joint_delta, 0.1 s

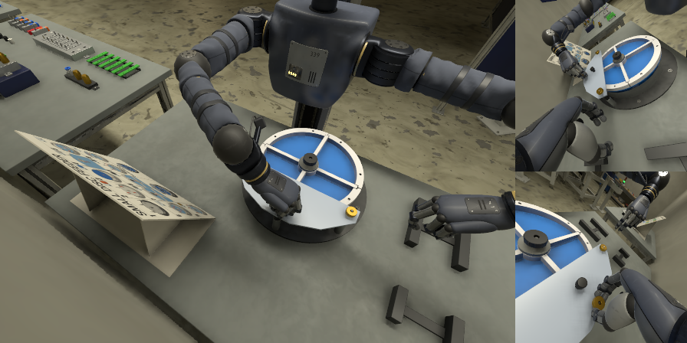R joints 91 0 -86 58 115 -68 -48, 546 141 134, 0 -1 -100, -20 98 -1, 18, tips 15 30 124, 23 63 125, 6 63 125, -10 40 59, -21 40 53. L joints 95 84 -84 87 125 -88 -69, 440 450 172, 0 0 -100, -26 96 0, 36, tips 15 -21 124, 24 -72 126, 6 -72 126, -10 -40 66, -21 -39 59. Torso joints 602. Base. Camera 815 230 641, -52 -30 -80, -51 86 1

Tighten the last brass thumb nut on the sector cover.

R557556408646424662812485t502518494i499492497m500492497r500501498l500501498 L500500500500500500500501t500500500i500500500m500500500r500500500l500500500 B500500500
